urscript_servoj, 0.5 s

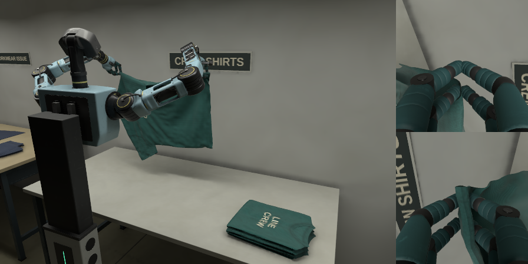R joints 139 63 -113 95 84 -62 -146, 617 -346 702, 82 0 -57, -57 0 -82, 0, tips 18 -4 132, 19 9 132, -19 8 132, -19 -6 131. L joints 117 55 -87 98 -109 73 31, 623 250 700, 82 0 -58, 55 -26 79, 0, tips 19 4 131, 19 -4 133, -19 -7 133, -19 4 132. Torso joints 930. Base. Camera -866 -962 865, 87 39 -30, 40 -92 -2
servoj([2.4208, 1.0963, -1.9748, 1.6627, 1.4576, -1.0759, -2.5423]) # right
rq_move(255) # right
set_thumb([0.018, -0.004, 0.132]) # right
set_index([0.019, 0.009, 0.132]) # right
set_middle([-0.019, 0.008, 0.132]) # right
set_ring([-0.019, -0.006, 0.131]) # right
servoj([2.0420, 0.9535, -1.5124, 1.7082, -1.9021, 1.2715, 0.5351]) # left
rq_move(255) # left
set_thumb([0.019, 0.004, 0.131]) # left
set_index([0.019, -0.004, 0.133]) # left
set_middle([-0.019, -0.007, 0.133]) # left
set_ring([-0.019, 0.004, 0.132]) # left
set_torso([0.930])
set_base([0.000, 0.000, 0.0000])

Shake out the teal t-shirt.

servoj([2.4249, 1.0851, -1.9732, 1.6708, 1.4528, -1.0825, -2.5271]) # right
set_thumb([0.018, 0.024, 0.112]) # right
set_index([0.019, -0.032, 0.101]) # right
set_middle([-0.019, -0.032, 0.101]) # right
set_ring([-0.019, 0.032, 0.102]) # right
servoj([2.0398, 0.9723, -1.5102, 1.7126, -1.8969, 1.2654, 0.5259]) # left
set_thumb([0.019, -0.022, 0.113]) # left
set_index([0.019, 0.036, 0.099]) # left
set_middle([-0.019, 0.035, 0.098]) # left
set_ring([-0.019, -0.036, 0.099]) # left
set_base([0.008, -0.082, -0.0002])
